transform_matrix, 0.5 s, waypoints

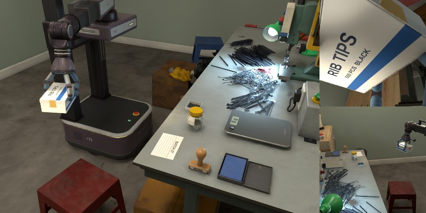R 303 -697 784, 9 -25 -96, 92 39 -2, 103, tips 0 -79 146, 39 30 147, -39 31 147. Camera 1040 -1441 1302, -35 79 -50, 91 40 1
matrix: -0.385 0.919 0.087 0.303 0.884 0.394 -0.253 -0.697 -0.267 -0.021 -0.963 0.784; gripper: 0.103; thumb: 0.000 -0.079 0.146; index: 0.039 0.030 0.147; middle: -0.039 0.031 0.147

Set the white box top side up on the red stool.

matrix: -0.386 0.919 0.083 0.303 0.887 0.394 -0.242 -0.696 -0.256 -0.019 -0.967 0.656; gripper: 0.088; thumb: -0.001 -0.057 0.151; index: 0.036 0.013 0.146; middle: -0.031 0.007 0.144
